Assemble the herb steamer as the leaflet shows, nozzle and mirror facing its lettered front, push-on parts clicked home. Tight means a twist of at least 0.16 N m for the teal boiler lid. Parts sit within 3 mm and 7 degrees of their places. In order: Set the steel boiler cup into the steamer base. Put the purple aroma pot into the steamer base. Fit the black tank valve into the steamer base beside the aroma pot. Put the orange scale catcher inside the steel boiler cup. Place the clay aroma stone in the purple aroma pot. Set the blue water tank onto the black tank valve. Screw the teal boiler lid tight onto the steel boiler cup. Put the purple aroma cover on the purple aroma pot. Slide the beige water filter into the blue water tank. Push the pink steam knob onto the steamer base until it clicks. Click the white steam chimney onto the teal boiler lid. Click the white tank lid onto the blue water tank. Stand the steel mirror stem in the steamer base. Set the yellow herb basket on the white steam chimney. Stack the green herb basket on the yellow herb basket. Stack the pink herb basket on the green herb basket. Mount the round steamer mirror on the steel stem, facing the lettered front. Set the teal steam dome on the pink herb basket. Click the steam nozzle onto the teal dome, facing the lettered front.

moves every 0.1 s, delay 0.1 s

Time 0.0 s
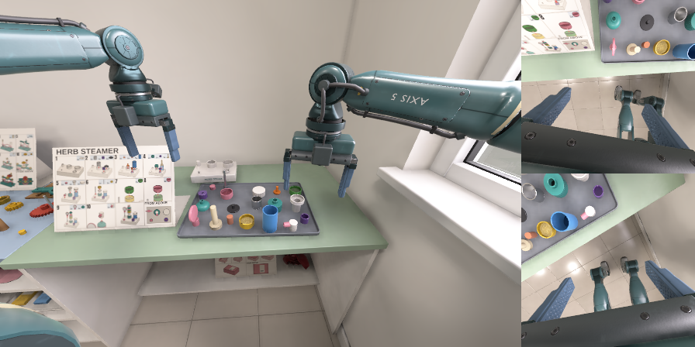C530 R531562331501600499597499477110e587517283 L434547346500600500598500478110e396502283 E514530

hold
R500498500 L500498500
R500492500e500492500 L500492500e500492500
R500484500e500484500 L500484500e500484500
R500478500e500479500 L500478500e500479500
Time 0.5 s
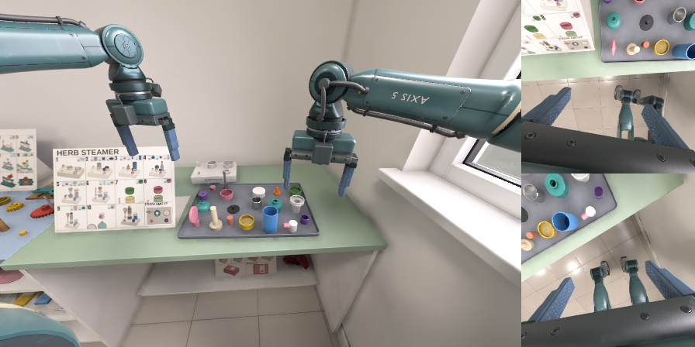C530 R531561331501600499597499477110e587518283 L434547346500600499598500478110e396503283 E514530

R500475500e499477500 L500474500e501477500
R500475500e499477500 L500475500e501477500
R500477500e500478500 L500478500e501478500
R500480500e500480500 L500480500e500479500
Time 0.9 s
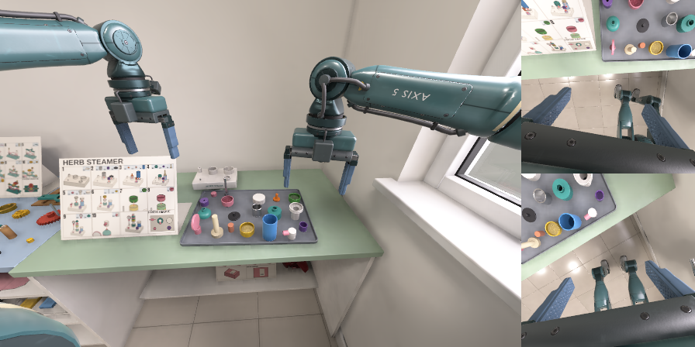C530 R531560331501600499597499477110e586518283 L434545346500600500598500478110e396502283 E514530

R500481500e500480500 L500480500e500480500
R500481500e500480500 L500481500e500481500
R500481500e500480500 L500481500e500481500
R500482500e500481500 L500482500e500481500
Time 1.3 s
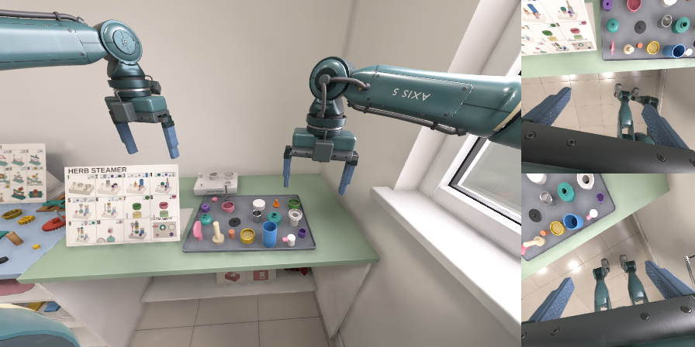C530 R531560331501600499597499477110e586516283 L434545346500600500598500478110e396501283 E514530

R500486500e501483501 L500486500e499483500
R500493500e502490501 L500493500e498489501
L500499500
hold
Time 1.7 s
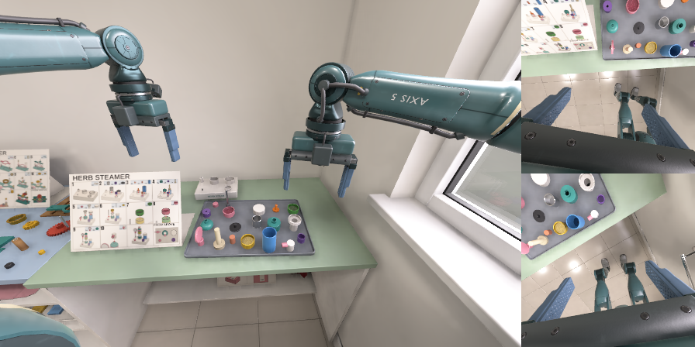C530 R530562331501600499597499477110e587518284 L434547346500600500597500478110e396502283 E514530

hold
hold
R496500492500503500460
R492503483501506501460
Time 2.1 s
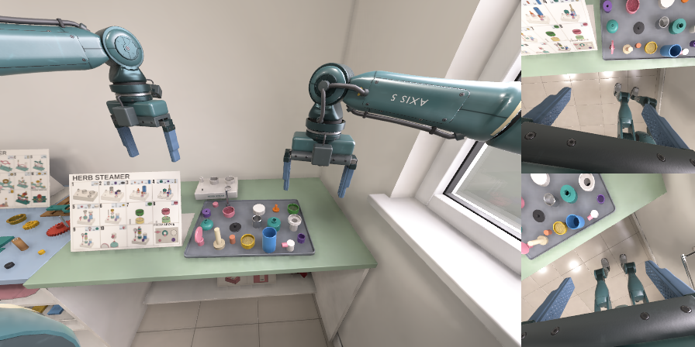C530 R530562330501600499597499475107e587517283 L434547346500600500597500478110e396502283 E514530

R488509474501511501460
R484516468500517500460
R482522464499522500466
R481526463499525500500e500496498
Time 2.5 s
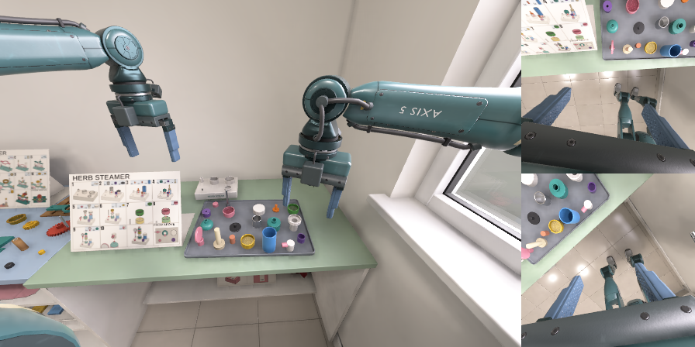C530 R524567318500600500590500457076e589517282 L434547346500600500598500478110e396502283 E514530

R482528462500526500500
R484528462500526501500
R488528465499523501500
R492527469499519500500
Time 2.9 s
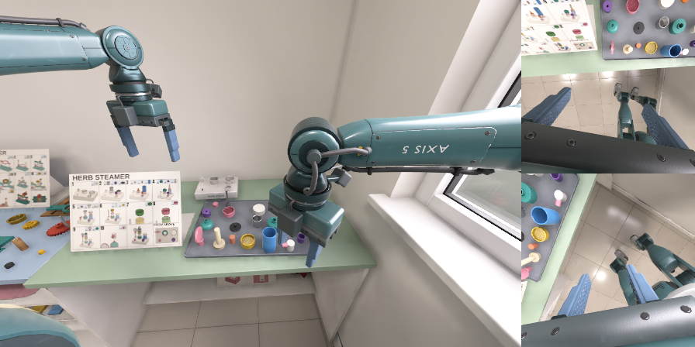C530 R517581300500600500564500424055e588516282 L434547346500600500598500478110e396502283 E514530

R495522475499514500500
R497515483500509501500
R499508491
R500502497500501500500
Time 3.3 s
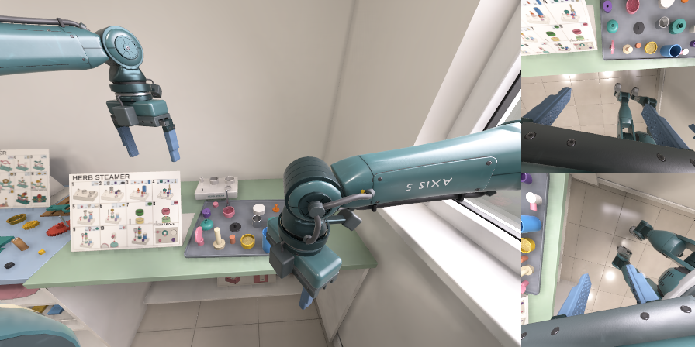C530 R515588292500600500552500415055e587516283 L434547346500600500598500478110e396502283 E514530

hold
hold
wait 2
B501502501
B504505503
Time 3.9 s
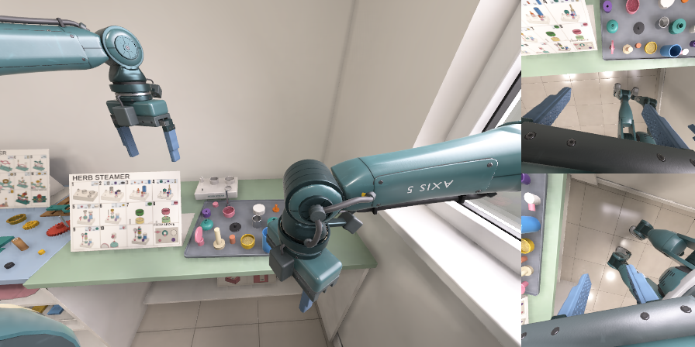C530 R515588292500600500552500415055e587516283 L434547346500600500598500478110e396502283 E514530

B507508506
B509511508
B512515510
B514518511
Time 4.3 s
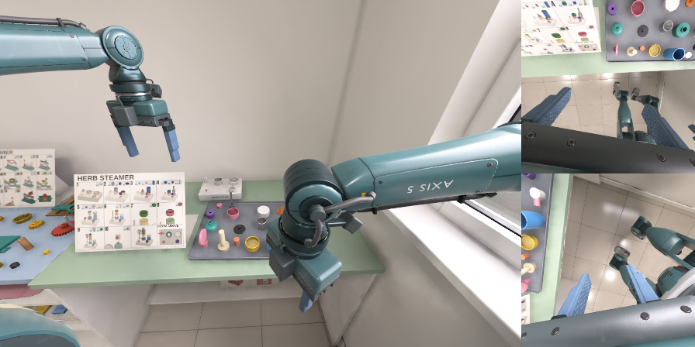C530 R515588292500600500552500415055e587516283 L434547346500600500598500478110e396502283 E514530

B517521513
B519524516
B521527518
B522529519
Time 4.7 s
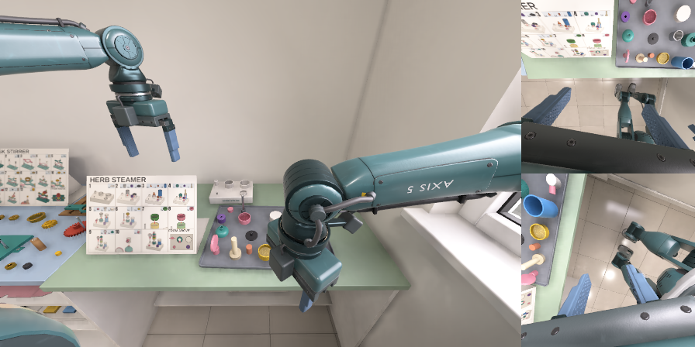C530 R515588292500600500552500415055e587516283 L434547346500600500598500478110e396502283 E514530

B524531520
B526533522
B527535523
B528536523
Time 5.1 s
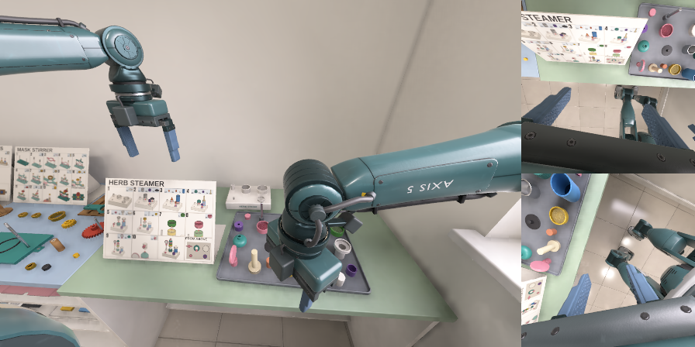C530 R515588292500600500552500415055e589516280 L434547346500600500598500478110e398502282 E514530

B529537524
B530538525
B530539526
B530540526
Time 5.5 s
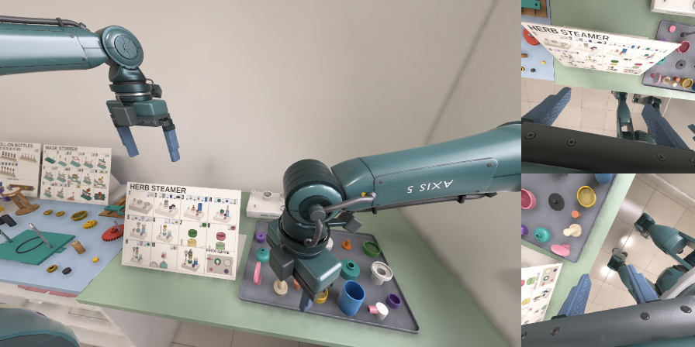C530 R515588292500600500552500415055e587516283 L434547346500600500598500478110e396502283 E514530

B530540526
B530539525
B530538525
B529537524
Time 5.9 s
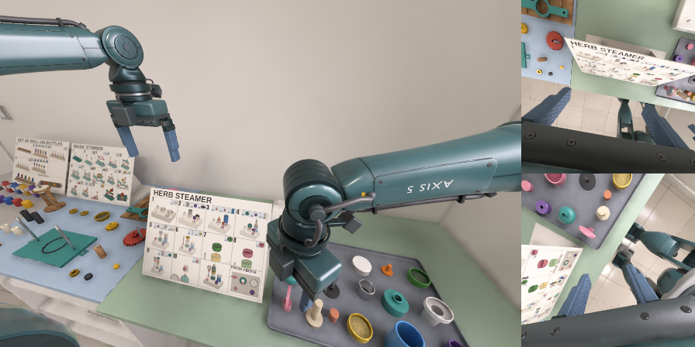C530 R515588292500600500552500415055e587516282 L434547346500600500598500478110e396502283 E514530

B528536524
B526534523
B525533522
B524531520
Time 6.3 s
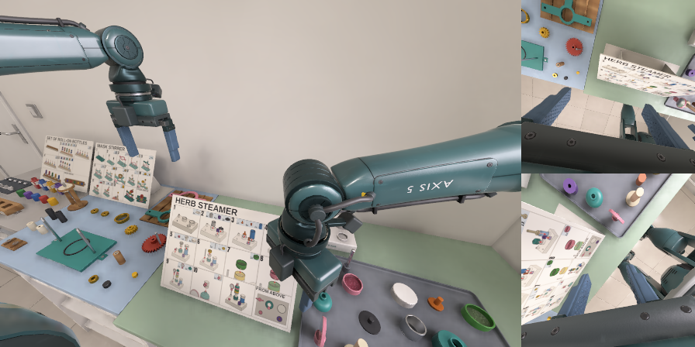C530 R515588292500600500552500415055e587516283 L434547346500600500598500478110e396502283 E514530

B523528518
B520526516
B518523515
B516520514
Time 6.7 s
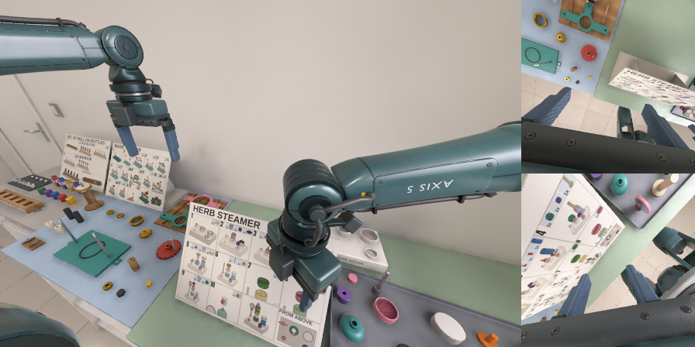C530 R515588292500600500552500415055e587516282 L434547346500600500598500478110e396502283 E514530

B514517512
B512515509
B509511507
B506508505
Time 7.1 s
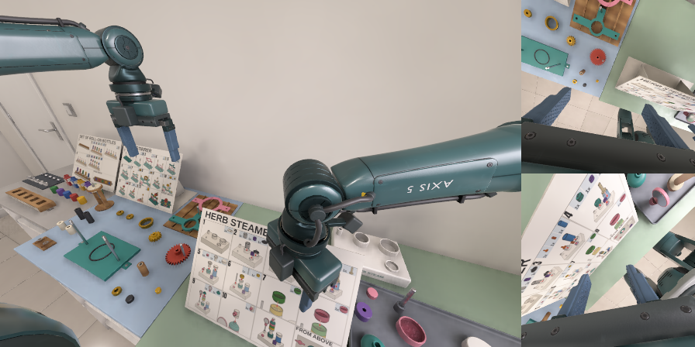C530 R515588292500600500552500415055e588516282 L434547346500600500598500478110e397502282 E514530

B503504503
hold
hold
hold
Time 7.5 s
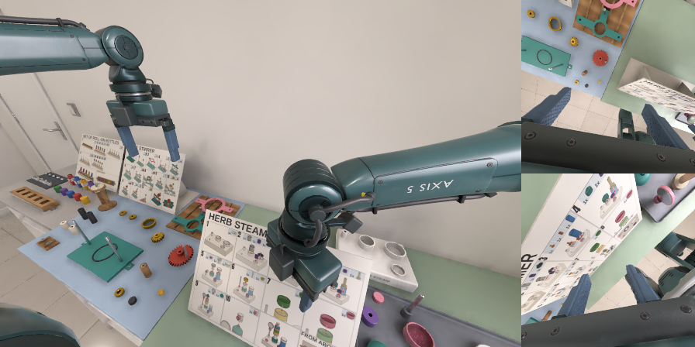C530 R515588292500600500552500415055e587516283 L434547346500600500598500478110e396502283 E514530

hold
hold
E495501
E476507
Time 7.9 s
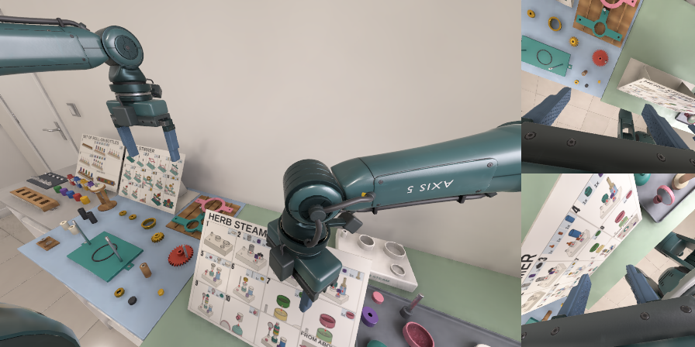C530 R515588292500600500553500415055e587516283 L433547346500600500598500478110e396502282 E513530

E446516
E412525
E385533
E368538
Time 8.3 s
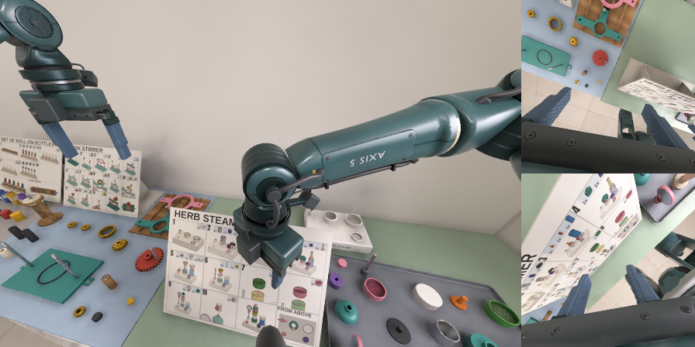C535 R493586294500600500577500436055e565514308 L399545319500600500600500510110e383500247 E495535

E365539
E376535
E401528
E436518
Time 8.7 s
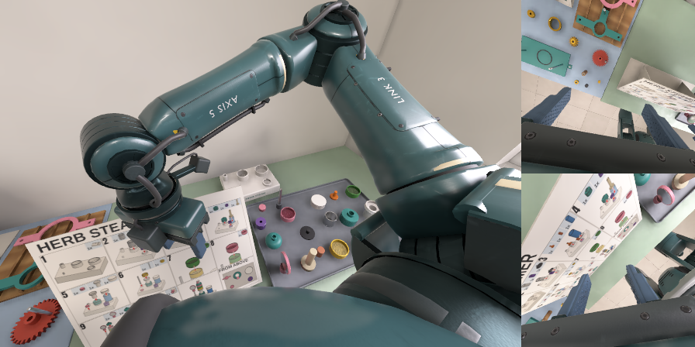C544 R460582281500600500599500485055e513510331 L366541254500600500580500560110e390496184 E464544

hold
hold
hold
hold
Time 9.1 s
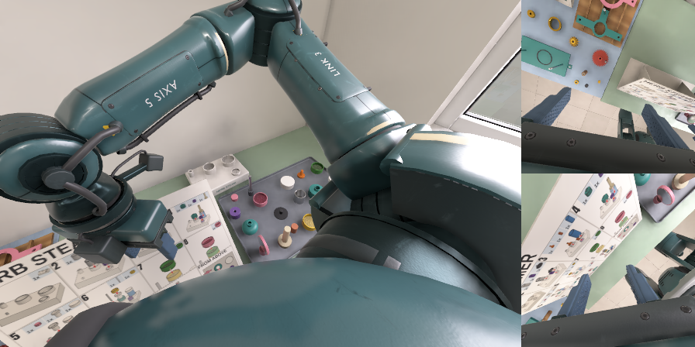C546 R454582277500600500600500497055e501510332 L363540239500600500572500569110e395495172 E457546

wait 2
R508499505
R518498512
R528499520
R536501526500501500500
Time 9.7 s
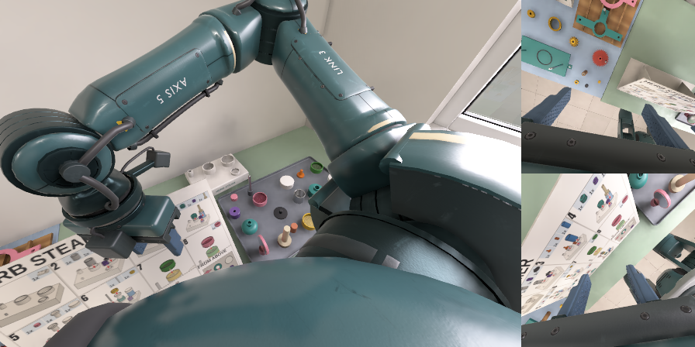C546 R458581279500600500600500497055e506510334 L363541239500600500572500569110e396495172 E457546

R540504530
R541508532e555509516
R541512534500501499500e559513513
R539514535e560519509
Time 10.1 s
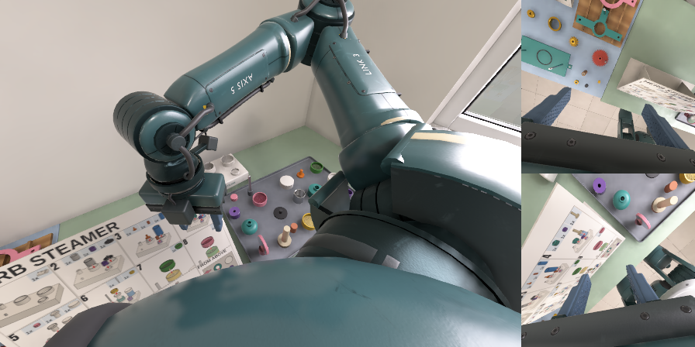C546 R477584293499600500600501496055e534515344 L363540239500600500572500569110e395496172 E457546

R537517536e560523504
R536519536501501499500e560525499
R536521535e559527493
R535523535501501500500e559529487
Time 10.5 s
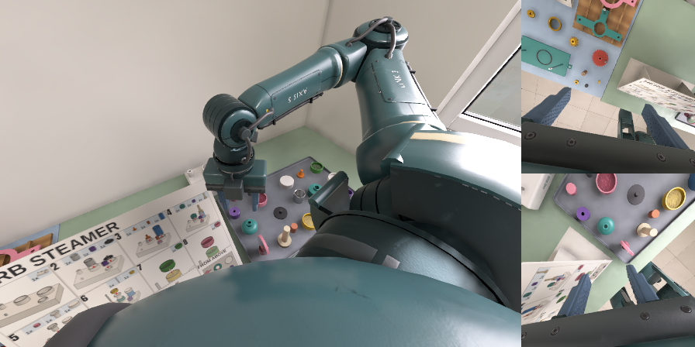C546 R491590307500600500600500494055e555523345 L363540239500600500572500569110e395495172 E457546

R534524535e553527481
R534526535501501499500
R532527534501502499500
R532528533
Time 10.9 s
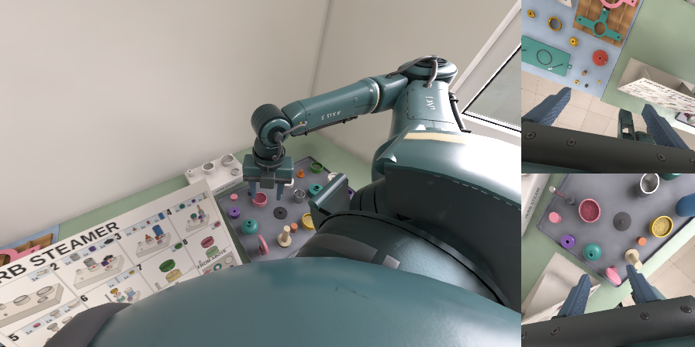C546 R506601322500600500600500493055e579535337 L363540239500600500572500569110e395495172 E457546

R532529533
R532531532500501500500
R532532531
R531532530501501500500
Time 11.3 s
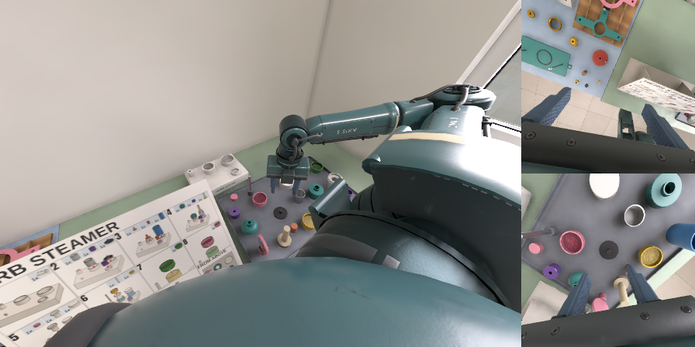C546 R522616338500600499600500491055e595544325 L363540239500600500572500569110e395495172 E457546

R531531528
R529528525
R522522520
R515515514
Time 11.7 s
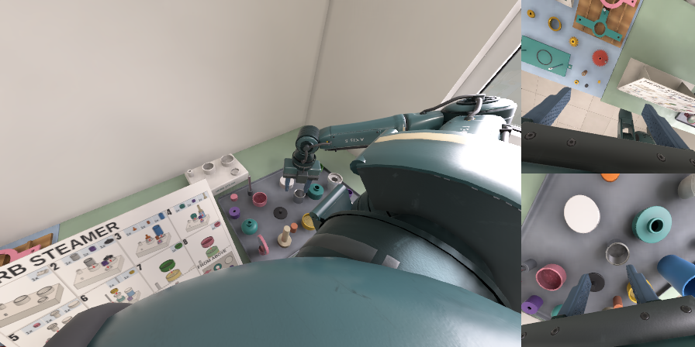C546 R534628348500600500600500491055e598544321 L363540239500600500572500569110e395495172 E457546

R508507507
R503502502
hold
hold
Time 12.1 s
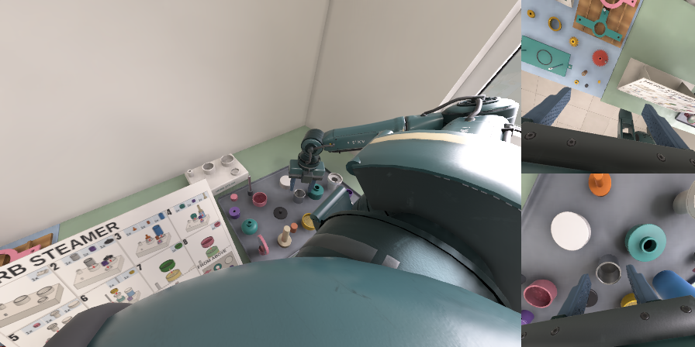C546 R538632352500600500600500491055e598544321 L363540239500600500572500569110e395495172 E457546

R499506497
R498513494
R499515495
R500514499
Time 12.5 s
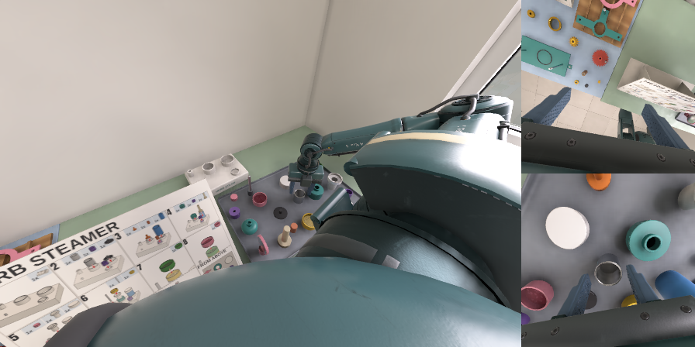C546 R538636350500600500600500491055e597544322 L363540239500600500572500569110e395495172 E457546

R500509500
hold
hold
R500499500500501500479
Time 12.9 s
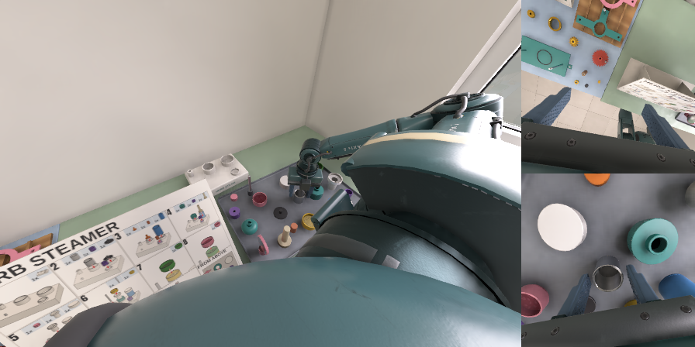C546 R538639350500600500600500491055e596544324 L363540239500600500572500569110e395495172 E457546

hold
R500500500
hold
hold
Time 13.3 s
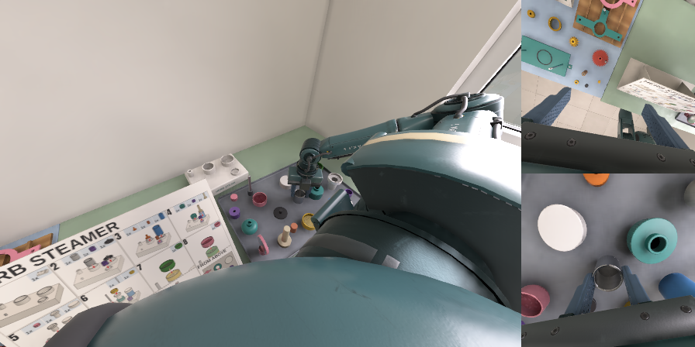C546 R538639350500600500599500490042e596544323 L363540239500600500572500569110e395495172 E457546

R500500500500499500491
hold
hold
R495493500
R488486501
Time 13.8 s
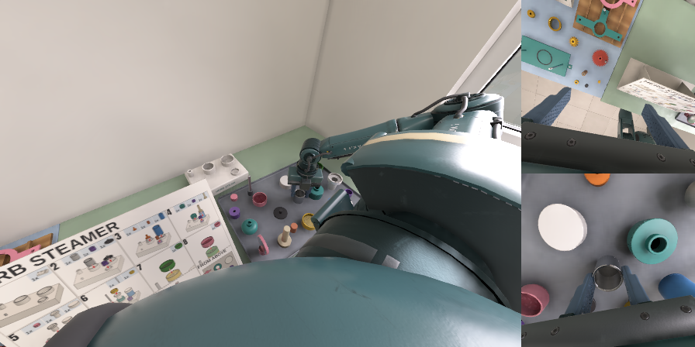C546 R538639350500600500600500490042e596544323 L363540239500600500572500569110e395495172 E457546

R476481504
R465480509
R458482515
R454484520
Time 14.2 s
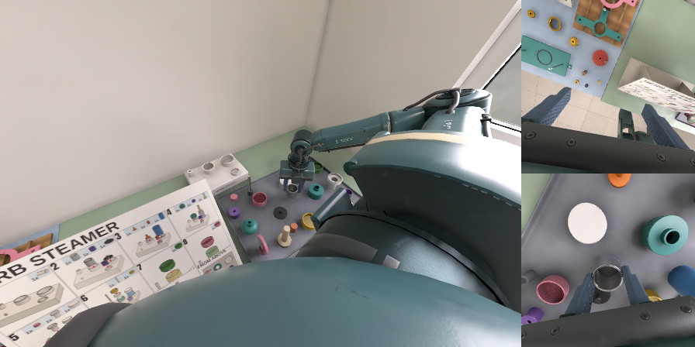C546 R528631352500600500600500491042e591543328 L363540239500600500572500569110e395495172 E457546

R451486523e459498528 Le500500500
R451488523e457499525
R452489523
R452488524
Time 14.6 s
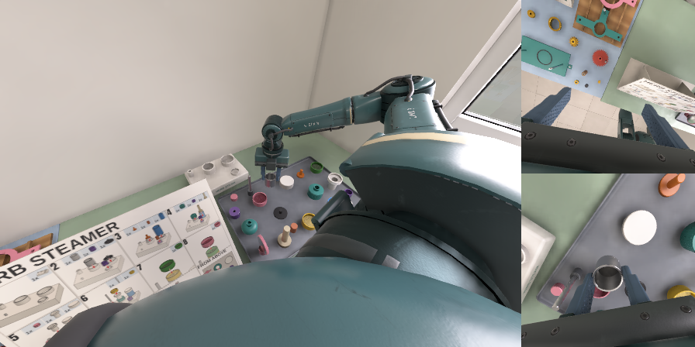C546 R507625362500600500600500490042e573542341 L363540239500600500572500569110e395495172 E457546

R451489523
R450489522
R451489520
R450490518e449499505
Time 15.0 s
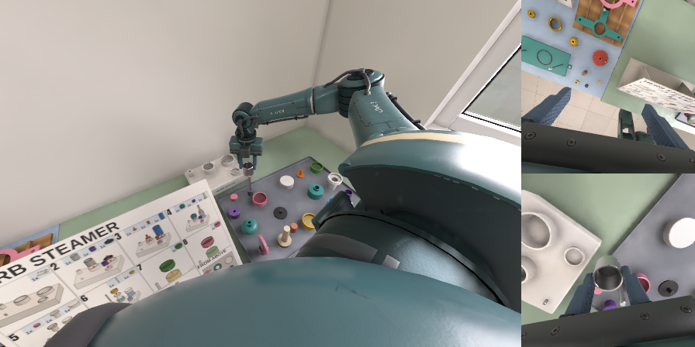C546 R485620372501600500600500490042e552541348 L363540239500600500572500569110e396495172 E457546

R448492515e445500501
R447494513e444504496
R450497512e444506492
R453500511
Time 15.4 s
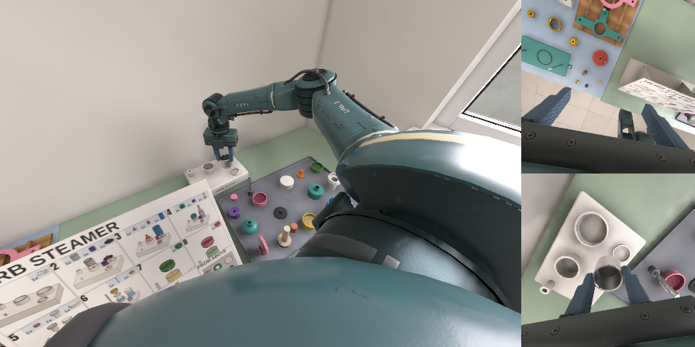C546 R463617379500600500600500491042e528542348 L363541239500600500572500569110e396495172 E457546

R463502509500500501500
R475503507
R488501505
hold
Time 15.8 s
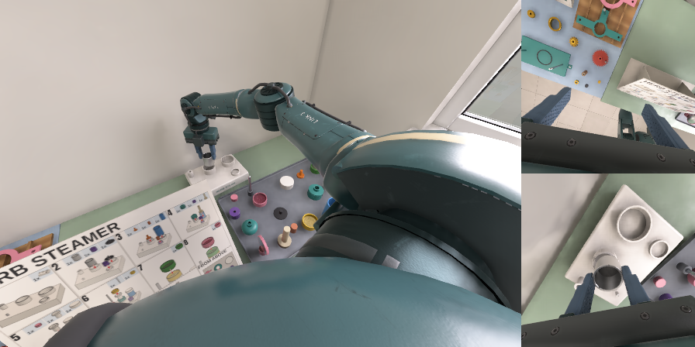C546 R446618383500600500600500491042e507546342 L363541239500600500572500569110e396496172 E457546

hold
R500500500
R500500500
hold
hold
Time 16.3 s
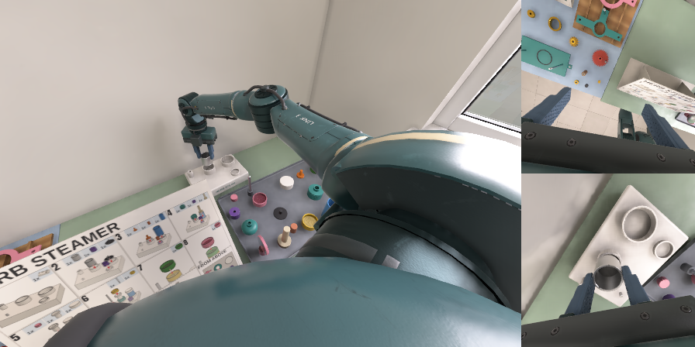C546 R445618383500600500600500491042e505547341 L363541239500600500572500569110e395496172 E457546

R500502498500500499500
R500505496501500499500
R500507496
R500508499
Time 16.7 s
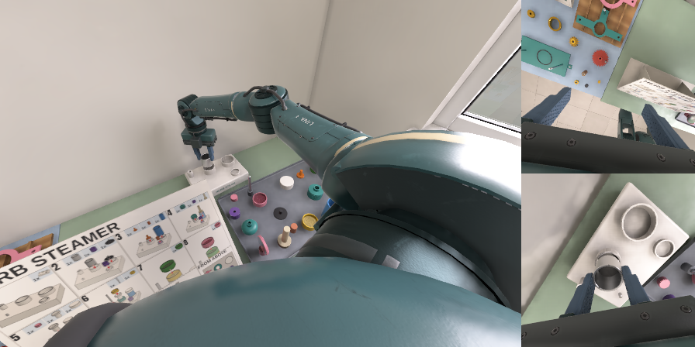C546 R445620382501600501600500491042e506547341 L363541239500600500572500569110e395496172 E457546

R500510500
R500511500
R500507500
hold
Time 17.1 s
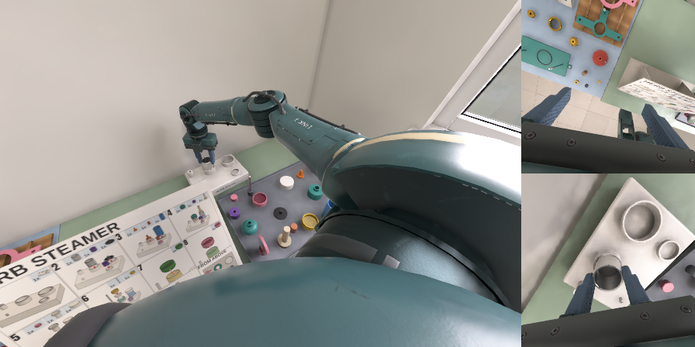C546 R445624382501600501600499491042e505549341 L363541239500600500572500569110e395496172 E457546

hold
R500510500
R500519500
R500515500
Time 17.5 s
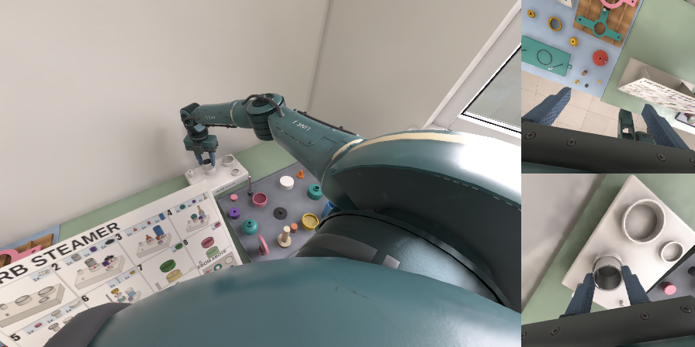C546 R445627382501600501600500491042e504551340 L363541239500600500572500569110e395496172 E457546

hold
hold
hold
R500501500500500500510
R500499500500500500509
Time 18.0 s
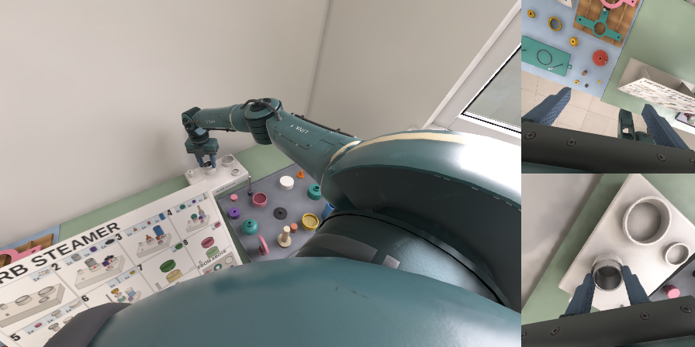C546 R445629382500600501600500491045e503553339 L363541239500600500572500569110e395496172 E457546

R500491500
R501482500499500500500
R507481500
R515485499
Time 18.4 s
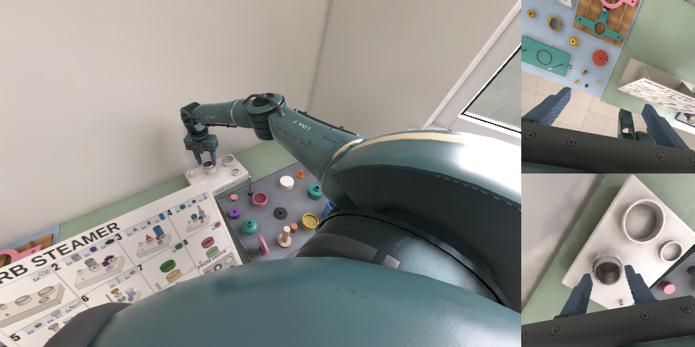C546 R446623382500600500600500491051e506549341 L363541239500600500572500569110e395496172 E457546

R528489497
R540491494500500500493
R548493491
R552496488500499500500
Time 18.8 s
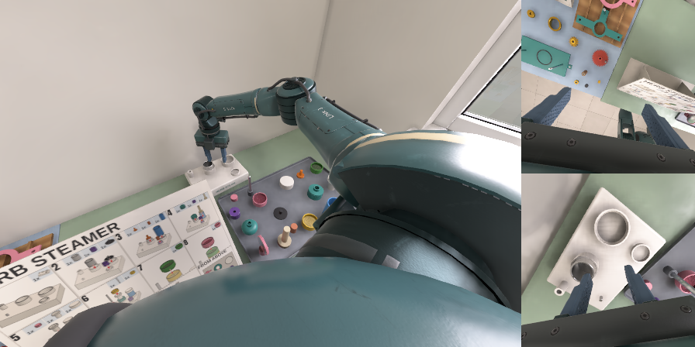C546 R460619380500600500600500491046e520545346 L363541239500600500572500569110e395496172 E457546

R552499486
R552499485
R552501484e553493494 Le501500500
R552502483500499500500
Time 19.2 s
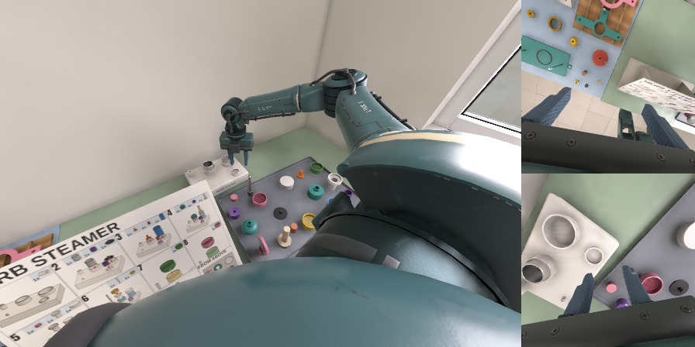C546 R485619373500600501600500491044e552540347 L363541239500600500572500569110e395495172 E457546

R552503482
R552504483499499499500
R551504483499499499500
R550504483
